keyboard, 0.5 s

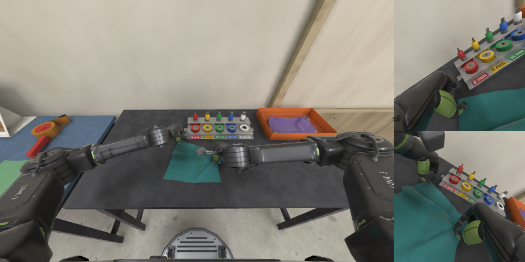R 76 513 317, -15 99 0, 5 0 100, 0, tips 16 40 123, 18 55 124, 7 45 62, -10 43 56, -22 42 51. L -82 525 445, 17 97 16, -8 18 -98, 12, tips 15 -29 124, 15 -68 125, 6 -43 74, -10 -40 66, -21 -39 60. Base. Head 0 46. Camera 1396, 0 72 69, 100 0 0

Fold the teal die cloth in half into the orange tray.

L> r12 s2 z4 thumb 0 4 1
